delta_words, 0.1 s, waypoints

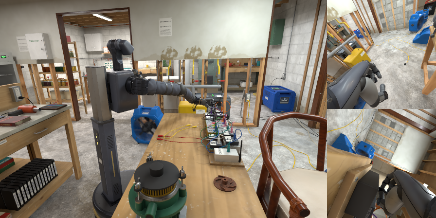R 426 457 1447, 49 25 -84, 87 -6 49, 0, tips 17 36 106, 19 56 108, 6 45 63, -10 43 56, -22 42 51. L -174 360 1851, 14 96 -23, -85 0 -53, 8, tips 18 -30 106, 18 -63 108, 6 -44 75, -10 -40 66, -21 -39 60. Base. Camera 532, -1 30 96, 100 3 0

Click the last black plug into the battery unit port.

R left 1 down 14 tipleft 1t506525482i506475481m500499501r500500499l500500499 L right 2 down 1 tipaway 0 open 1t500500500i500499500m500500501l500500500
